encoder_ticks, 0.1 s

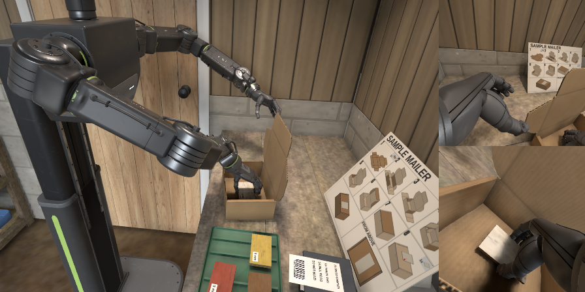R joints 62 4 -111 78 24 -62 96, 482 81 846, 0 0 -100, 99 15 0, 50, tips 12 9 105, 17 71 105, 3 72 105, -10 72 102, -23 68 92. L joints 80 73 -106 95 -35 15 174, 546 294 1042, 8 -74 -67, -99 -11 0, 60, tips 13 -3 105, 17 -75 106, 4 -75 105, -10 -76 102, -23 -77 91. Torso joints 851. Base. Camera 465 -686 1440, -9 87 -48, 99 11 2
2759,2089,790,2937,2316,1340,3138,50,12,9,105,17,71,105,3,72,105,-10,72,102,-23,68,92,2955,2884,838,3129,1647,2215,4025,60,13,-3,105,17,-75,106,4,-75,105,-10,-76,102,-23,-77,91,851,0,0,2048

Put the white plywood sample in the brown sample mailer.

2742,2085,785,2916,2298,1355,3145,35,12,29,102,17,60,104,3,65,104,-10,69,102,-23,68,92,2954,2884,839,3128,1648,2216,4024,60,13,-3,105,17,-75,106,4,-75,105,-10,-76,102,-23,-77,91,851,0,0,2048
